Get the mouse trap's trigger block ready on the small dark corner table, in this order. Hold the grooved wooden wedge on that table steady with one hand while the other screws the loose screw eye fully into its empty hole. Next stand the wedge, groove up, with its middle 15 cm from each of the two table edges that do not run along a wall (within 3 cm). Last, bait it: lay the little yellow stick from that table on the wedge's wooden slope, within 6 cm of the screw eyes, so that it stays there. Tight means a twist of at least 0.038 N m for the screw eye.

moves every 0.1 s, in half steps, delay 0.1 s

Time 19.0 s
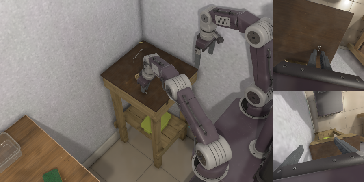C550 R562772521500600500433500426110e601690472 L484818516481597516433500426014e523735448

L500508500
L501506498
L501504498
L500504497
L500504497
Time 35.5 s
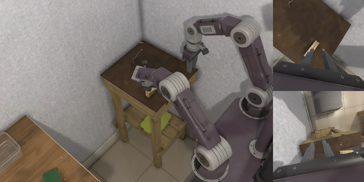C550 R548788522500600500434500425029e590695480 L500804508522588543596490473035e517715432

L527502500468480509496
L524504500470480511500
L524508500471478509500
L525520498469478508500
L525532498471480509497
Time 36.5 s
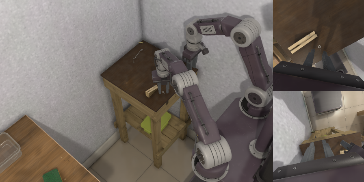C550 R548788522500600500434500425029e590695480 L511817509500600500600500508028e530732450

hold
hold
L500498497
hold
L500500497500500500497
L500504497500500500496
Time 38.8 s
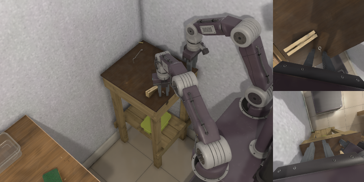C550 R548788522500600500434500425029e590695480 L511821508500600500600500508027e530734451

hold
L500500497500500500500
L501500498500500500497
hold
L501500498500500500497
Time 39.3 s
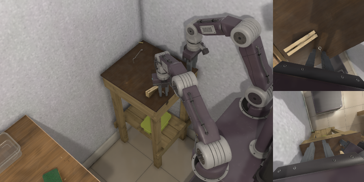C550 R548788522500600500434500425029e590695480 L510821508500600500600500508021e530734451

hold
L501500498500500500497
hold
L500500497500500500497
hold
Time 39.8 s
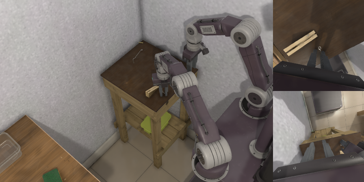C550 R548788522500600500434500425029e590695480 L511821508500600500600500508012e530734451

L500500497500500500497
hold
L500500497500500500497
hold
hold
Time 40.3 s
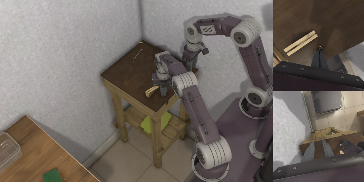C550 R548788522500600500434500425029e590695480 L511821508500600500600500508001e530734451

hold
hold
hold
hold
hold
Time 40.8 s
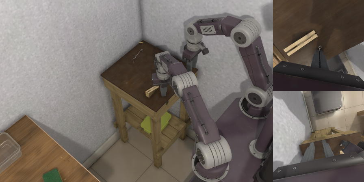C550 R548788522500600500434500425029e590695480 L511821508500600500600500508001e530734451

L501500498500500500512
hold
hold
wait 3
L498500499
L499500502
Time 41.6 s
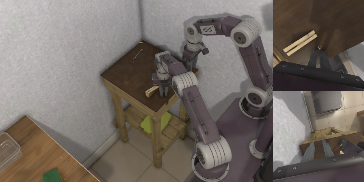C550 R548788522500600500434500425029e590695480 L511821508500600500600500508013e530734451

L499500504
hold
hold
hold
L500500500500500500487
hold
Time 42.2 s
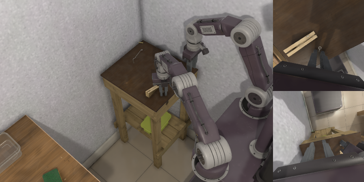C550 R548788522500600500434500425029e589696480 L510821509500600500600500508013e530735451

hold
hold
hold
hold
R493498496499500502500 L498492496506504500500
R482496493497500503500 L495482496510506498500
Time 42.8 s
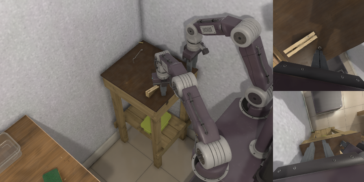C550 R548788522500600500434500425029e590695480 L510821509500600500600500508000e530736451

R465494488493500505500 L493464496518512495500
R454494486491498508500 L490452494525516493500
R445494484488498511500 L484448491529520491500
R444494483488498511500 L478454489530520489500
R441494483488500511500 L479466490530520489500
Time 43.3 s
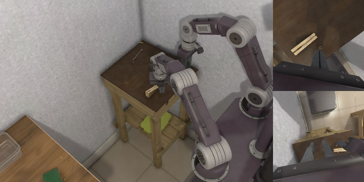C550 R538787519495600493434492425029e586698482 L508813508506598516600495496002e527721443

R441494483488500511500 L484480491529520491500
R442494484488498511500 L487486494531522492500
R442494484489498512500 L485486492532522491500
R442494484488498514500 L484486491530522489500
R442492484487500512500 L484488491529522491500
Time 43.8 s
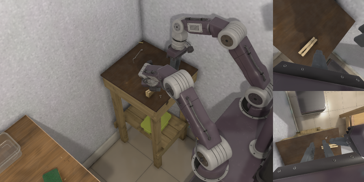C550 R521785515485597482437476426029e578705487 L503807506521588542596490473000e518714432

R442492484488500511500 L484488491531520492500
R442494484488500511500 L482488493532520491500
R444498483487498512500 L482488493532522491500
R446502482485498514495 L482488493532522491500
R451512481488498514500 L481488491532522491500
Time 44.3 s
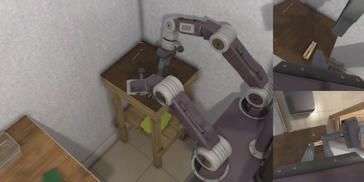C550 R507784512477593472440464429029e572712491 L499804505536573558589491455000e510717428

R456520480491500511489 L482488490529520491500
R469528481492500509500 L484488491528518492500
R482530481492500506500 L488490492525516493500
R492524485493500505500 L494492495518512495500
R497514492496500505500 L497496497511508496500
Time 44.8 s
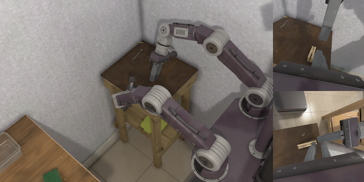C550 R497791507470588462444452432018e567719494 L494801503553553567579499438000e499729426

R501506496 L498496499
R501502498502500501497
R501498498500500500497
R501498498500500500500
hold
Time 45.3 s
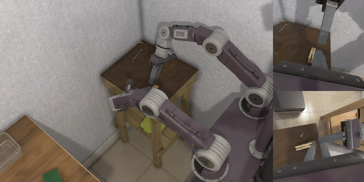C550 R496793506468587462445450433015e567719494 L493801503555550567577500436000e498730426

hold
hold
R513498506501500498500 L504500498496498502500
R527498515505500497506 L507500498492494503510
R549496529509500492500 L508500499483488507507
R567494542515500489511 L513500498475484507509
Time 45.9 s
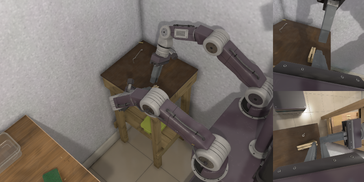C550 R500793509470588464444453432020e569717494 L494801503552553566579499439000e500726426

R577494552517500486500 L515502498471482509500
R579494553517500486503 L515502498471480509507
R574496549515500486500 L514502499470480511500
R564496542513500488500 L514502499468480509504
R547498531511500491500 L514502499468480509500
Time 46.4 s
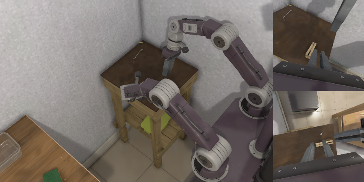C550 R517792520479594475440467427029e575711494 L497802502538571559588492453013e509717426

R530498518508500494500 L514502496470480511503
R515498508 L514502496470480511500
L513502498470480511504
L511504499471480509500
L511506499469478508504
